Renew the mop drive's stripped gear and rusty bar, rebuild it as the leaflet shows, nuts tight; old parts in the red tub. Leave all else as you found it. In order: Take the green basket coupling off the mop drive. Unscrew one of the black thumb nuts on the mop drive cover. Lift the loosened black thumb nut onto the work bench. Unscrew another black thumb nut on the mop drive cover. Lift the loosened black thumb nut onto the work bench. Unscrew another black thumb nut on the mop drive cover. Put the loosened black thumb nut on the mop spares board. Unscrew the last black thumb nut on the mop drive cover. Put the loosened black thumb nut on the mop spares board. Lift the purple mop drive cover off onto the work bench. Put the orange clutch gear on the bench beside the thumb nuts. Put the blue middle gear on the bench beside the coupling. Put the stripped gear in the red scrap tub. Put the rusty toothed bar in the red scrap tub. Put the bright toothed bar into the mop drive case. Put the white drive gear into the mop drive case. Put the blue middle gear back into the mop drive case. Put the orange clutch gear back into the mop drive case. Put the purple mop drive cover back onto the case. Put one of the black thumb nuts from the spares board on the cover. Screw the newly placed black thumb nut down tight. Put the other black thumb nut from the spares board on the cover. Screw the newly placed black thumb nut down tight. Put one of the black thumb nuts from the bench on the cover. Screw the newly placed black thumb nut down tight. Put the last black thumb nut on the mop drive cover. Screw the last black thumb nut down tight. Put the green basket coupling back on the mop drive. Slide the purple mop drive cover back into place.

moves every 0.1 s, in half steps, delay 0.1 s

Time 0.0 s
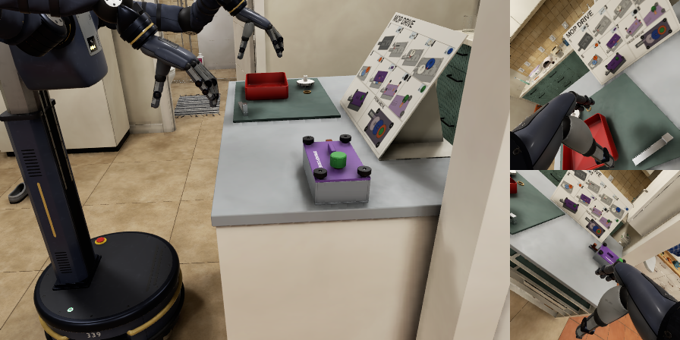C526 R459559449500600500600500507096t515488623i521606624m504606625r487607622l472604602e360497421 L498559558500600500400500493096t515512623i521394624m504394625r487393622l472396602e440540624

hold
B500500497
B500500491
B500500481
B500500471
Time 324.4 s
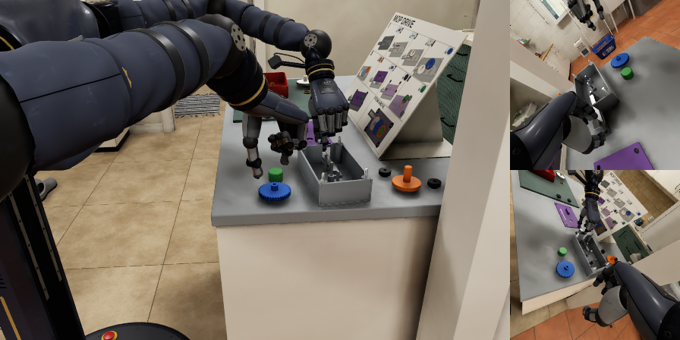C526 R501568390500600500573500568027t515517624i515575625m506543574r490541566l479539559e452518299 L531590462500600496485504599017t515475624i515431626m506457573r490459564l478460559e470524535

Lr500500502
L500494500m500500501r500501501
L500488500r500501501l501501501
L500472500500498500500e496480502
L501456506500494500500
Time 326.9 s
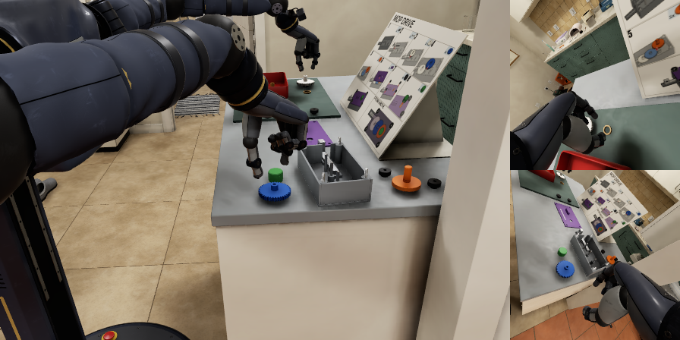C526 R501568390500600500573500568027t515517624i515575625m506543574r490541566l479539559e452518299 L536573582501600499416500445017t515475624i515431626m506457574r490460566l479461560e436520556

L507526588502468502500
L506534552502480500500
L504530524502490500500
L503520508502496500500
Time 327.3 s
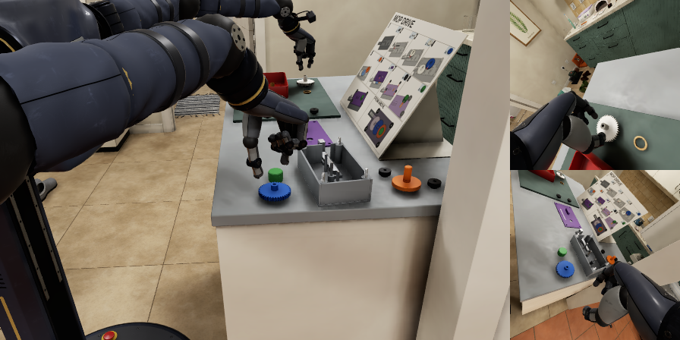C526 R502568390500600500573500568027t515517624i515575625m506543574r490541566l479539559e452518299 L537580602500600499433499426017t515476624i515431626m506457574r490460566l479461560e448521552

L500512500
L500508498
hold
L502502500
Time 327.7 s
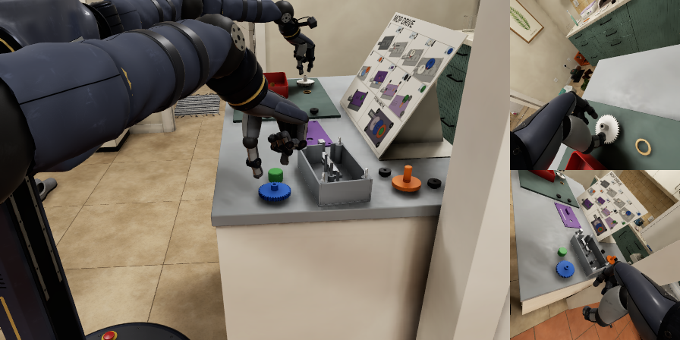C526 R501568390500600500573500568027t515517624i515575625m506543574r490541566l479539559e452518299 L537582602500600500434500425017t515476624i515431626m506457574r490460566l479461560e448522552

hold
hold
hold
L500510500t500496500i500506499
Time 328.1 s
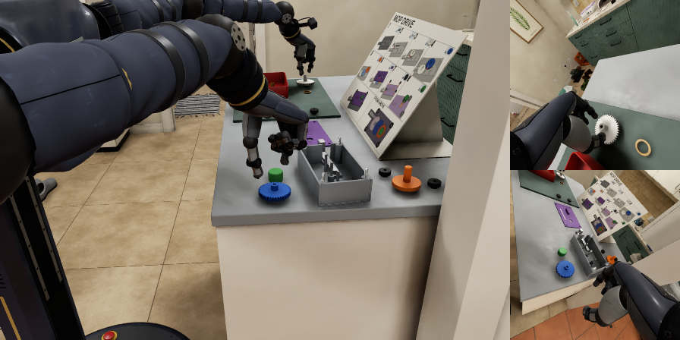C526 R501568390500600500573500568027t515517624i515575625m506543574r490541566l479539559e452518299 L537582602500600500434500425017t515476624i515431626m506457574r490460566l479461560e448522551

L500518500
L500520502t500496500i500506500
L502518502t500496500i500504500
L500512500t500496500i500504500
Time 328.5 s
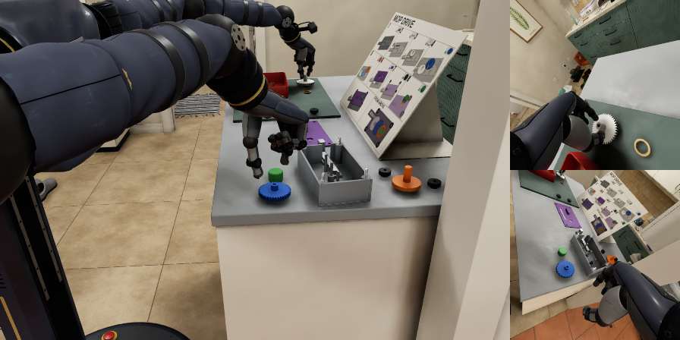C526 R501568390500600500573500568027t515517624i515575625m506543574r490541566l479539559e452518299 L538587603500600500434500425009t516471624i516437626m506457574r490460566l479461560e450524551

L500506498i500505500
Lt499496500i500505500
Lt499496500i500505500
Lt500496500i501505500
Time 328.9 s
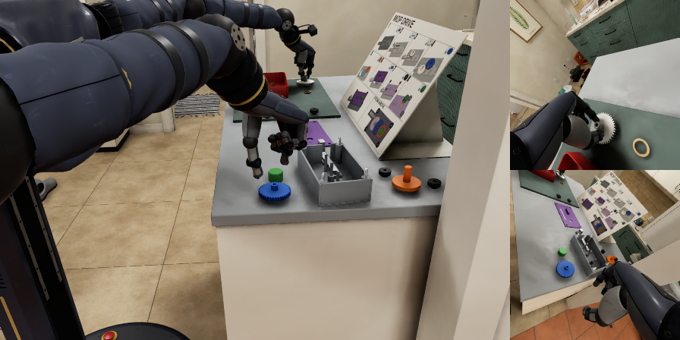C526 R501568390500600500573500568027t515517624i515575625m506543574r490541566l479539559e452518299 L538587603500600500434500425003t515467625i516442626m506457574r490460566l479461560e450524551

Lt501497499i501504499l500500499
Lt501493498i501508497m500500498r500500498l500499498
Lt501489496i502511495m500500497r500500497l501500497
Lm500500497l501500497
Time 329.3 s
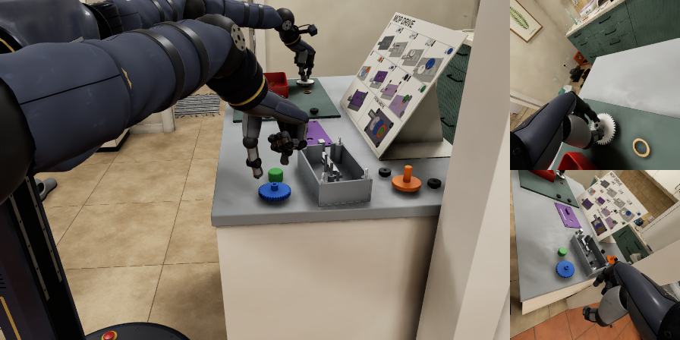C526 R501568390500600500573500568027t515517624i515575625m506543574r490541566l479539559e452518299 L538587603500600500434500425002t515467624i516443625m506457573r490460564l479461558e450524551

L500494500t501487496i502511496m500500497r500500497l501500497
L500488500m500500497r500500497
L498478500t502488497m500500497l500500498
L498466500m500500497r500500497l500500498e496484502
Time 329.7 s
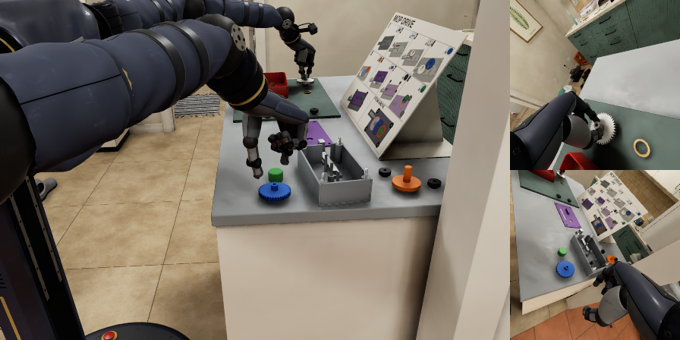C526 R501568390500600500573500568027t515517624i515575625m506543574r490541566l479539559e452518299 L538585603500600500434500425001t515466624i516443625m506456569r490460561l479461555e449523551

L498440498500504500500e488474503
L494414495500508500500m500500497r500499497l500499498e479470508
L479396486500510500500e459474517
L462394475500514500500m500500497l500499498e436480523
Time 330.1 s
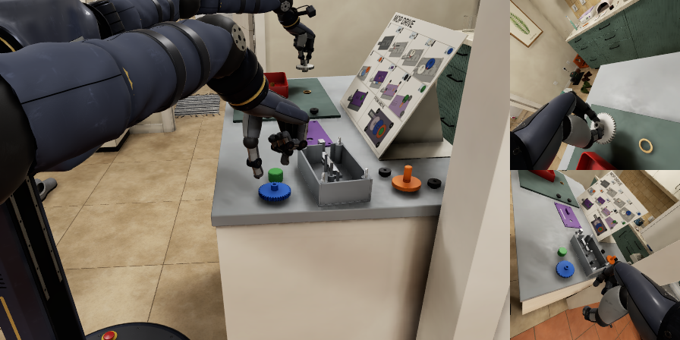C526 R502568390500600500573500568027t515517624i515575625m506543574r490541566l479539559e452518299 L537571602500600500431500428001t515466624i516443625m506456566r490459558l479460553e446519552

L436418459500518500500r499499498
L413448445500518502500
L400476436498518502500m500499498r500499499l500499499
L398494432498518500500
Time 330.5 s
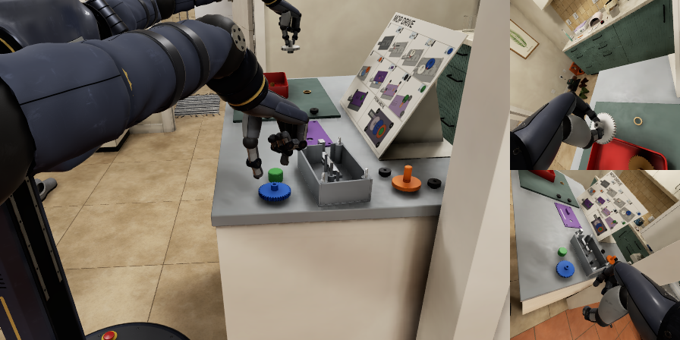C526 R501568390500600500573500568027t515517624i515575625m506543574r490541566l479539559e452518299 L521555592500600501422501437001t515466624i516443625m506456564r490459556l478459551e428520559

L400504432498518500500r500498499
L406510438498514502500
L430518454498510502500e441554491
L457524471498506502500e463538491
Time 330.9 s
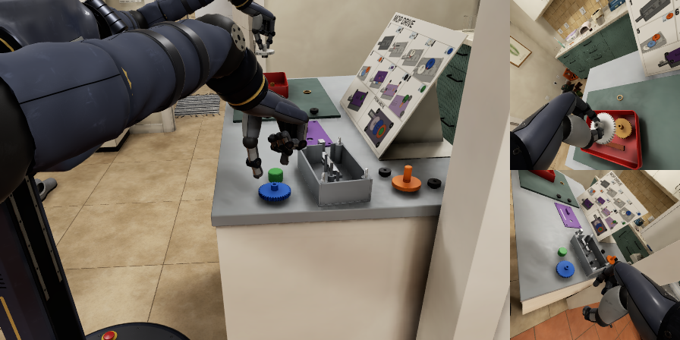C526 R501568390500600500573500568027t515517624i515575625m506543574r490541566l479539559e452518299 L499556577501600501415501447002t515466624i516443625m506455563r490457556l478459551e403539560

L481518486
hold
hold
hold
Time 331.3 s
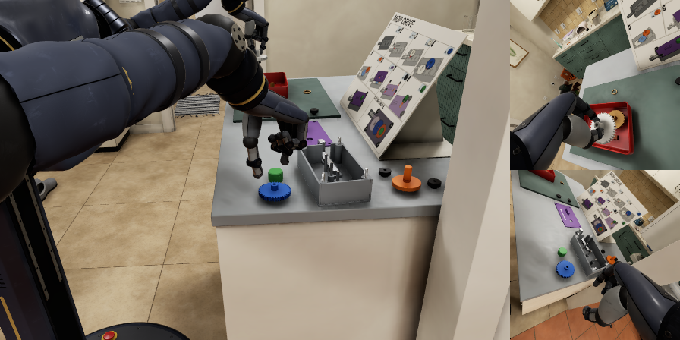C526 R501568390500600500573500568027t515517624i515575625m506543574r490541566l479539559e452518299 L497559576500600500415500448002t515466624i516443625m506455563r490457556l478459551e401541559

B500500499
B500500490
B500500474
L502500498 B500500457
R499500494 L503498494 B500500444
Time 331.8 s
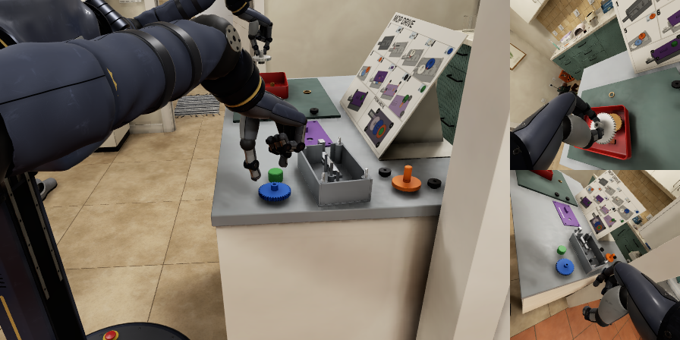C526 R499568385500600500577500564027t515517624i515575625m506543574r490541566l479539559e443518295 L504559570500600499412500452002t515466624i516443625m506455563r490457556l478459551e411541558

Lt503488496 B500500437
B500500438
B500500444
B500500456
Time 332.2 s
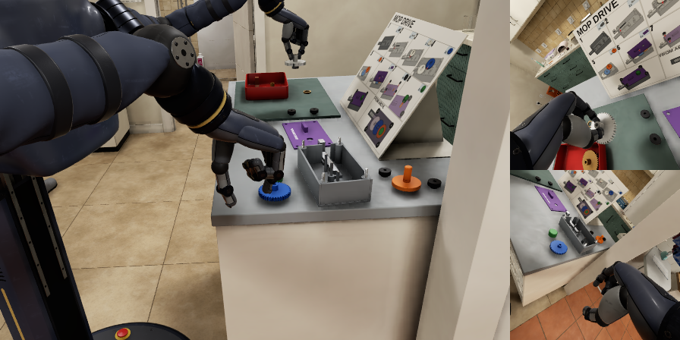C526 R490568364500600500587500549027t515517624i515575625m506543574r490541566l479539559e418518287 L530559545500600500405500470002t516466624i516443625m506455563r490457556l478459551e436541551

B500500472
R500500502 L498500502 B500500489
R500500504 L499500506
hold
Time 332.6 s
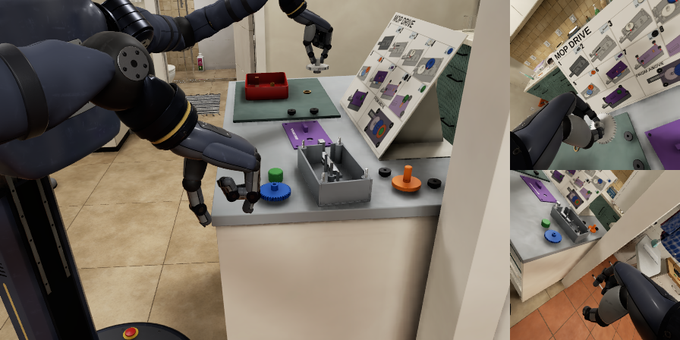C526 R486568357500600500591500542027t515517624i515575625m506543574r490541566l479539559e411518286 L538559535500600500403500477002t517466624i516443625m506455563r490457556l478459551e442541549

hold
hold
L500498496
L499490492
